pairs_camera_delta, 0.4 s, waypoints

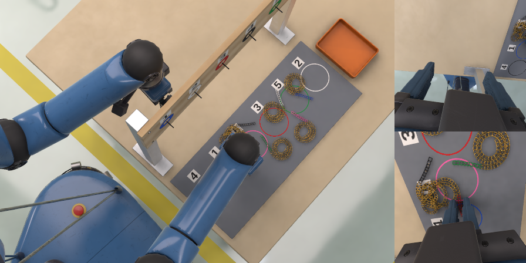R 107 62 1477, 7 10 99, 74 66 -12, 13. L -101 -90 1336, 0 18 98, 67 73 -13, 94. Camera 1480, 0 -18 -98

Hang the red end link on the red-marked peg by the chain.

R: position x=-1 y=+0 z=+2 rotation rx=-0.1 ry=-0.1 rz=+0.0 grip=-5 | L: position x=+1 y=+0 z=+0
